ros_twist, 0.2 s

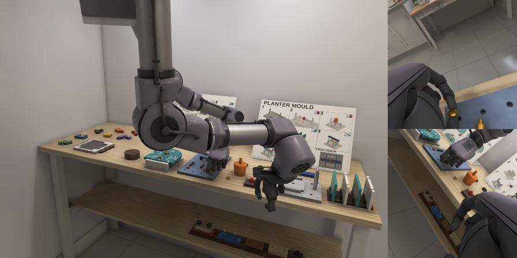R 359 -156 85, -1 2 -100, 30 95 2, 20, tips 15 22 108, 23 71 110, 5 43 74, -11 40 66, -27 38 59. L 350 199 25, -10 12 -99, 51 86 5, 3, tips 15 -33 108, 22 -57 110, 5 -44 64, -12 -42 57, -28 -39 52. Base. Camera -83 -730 511, 34 89 -28, 94 -35 2

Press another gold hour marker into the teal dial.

right_twist: {linear: {x: 0.000, y: 0.000, z: 0.000}, angular: {x: 0.00, y: 0.00, z: 0.00}}
right_gripper: {position: 0.020}
right_thumb: {thumb_x: 0.000, thumb_y: 0.000, thumb_z: 0.000}
right_index: {index_x: 0.000, index_y: 0.000, index_z: 0.000}
right_middle: {middle_x: 0.000, middle_y: 0.000, middle_z: 0.000}
right_ring: {ring_x: 0.000, ring_y: 0.000, ring_z: 0.000}
right_little: {little_x: 0.000, little_y: 0.000, little_z: 0.000}
left_twist: {linear: {x: -0.001, y: 0.049, z: 0.113}, angular: {x: 0.00, y: 0.00, z: 0.00}}
left_gripper: {position: 0.000}
left_thumb: {thumb_x: 0.000, thumb_y: 0.000, thumb_z: 0.000}
left_index: {index_x: 0.000, index_y: 0.000, index_z: 0.000}
left_middle: {middle_x: 0.000, middle_y: -0.002, middle_z: 0.006}
left_ring: {ring_x: 0.000, ring_y: 0.005, ring_z: 0.004}
left_little: {little_x: 0.000, little_y: 0.000, little_z: 0.000}
cmd_vel: {linear: {x: 0.000, y: 0.000}, angular: {z: 0.00}}
